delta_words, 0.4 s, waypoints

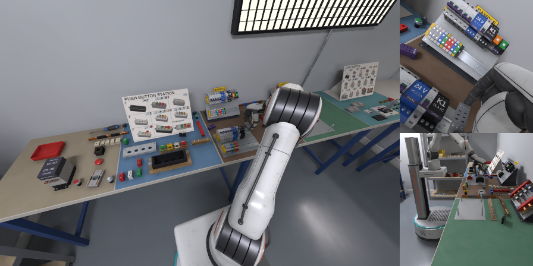R 332 638 726, 0 100 0, -28 0 96, 33, tips 21 30 176, 21 105 178, 9 64 89, -15 61 79, -31 60 72. Base. Head -19 45. Camera 1587, 0 71 71, 100 0 0

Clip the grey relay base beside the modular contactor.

R left 2 down 24 away 1 tipaway 0 close 16t501510499i501489498m500499501r500500500l501499501 B500501500 E501500
